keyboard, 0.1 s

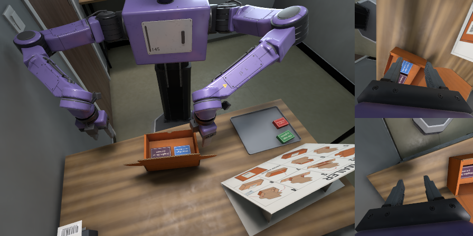R -321 603 351, 0 100 0, 99 0 12, 50. L 62 611 337, -1 100 -1, 34 0 -94, 57. Base. Camera 1579, -4 82 57, 100 5 0

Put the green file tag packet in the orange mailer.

L> d23 w2 q6
